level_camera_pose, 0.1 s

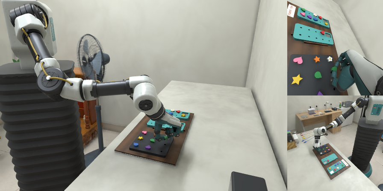R 85 415 672, 0 100 0, 84 0 54, 5, tips 18 32 106, 19 60 108, 7 44 67, -10 40 60, -21 40 54. Base. Camera 452, 0 33 94, 100 0 0
R521604418500600500584500554005t500500500i500500500m500500500r500500500l500500500 B500500500

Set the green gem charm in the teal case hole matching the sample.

R520601423500600500594500535000t500503498i501496498m500500498r500501498l500501498
